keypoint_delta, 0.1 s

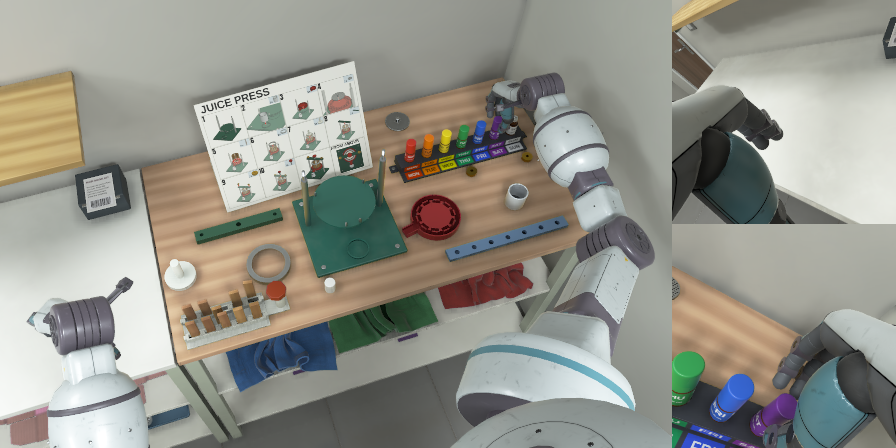R 439 1303 1169, 0 100 0, -18 0 98, 39, tips 21 28 153, 34 88 154, 9 88 154. L -511 1115 448, 0 100 0, 91 0 -41, 119, tips 21 14 152, 30 -130 154, 6 -130 154. Base. Camera 1406, -1 84 54, 100 1 0

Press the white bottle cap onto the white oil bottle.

R498471497503500495497500505t499497500i500502500m500503500 L500500500t500500500i500500500m500500500 B500500500
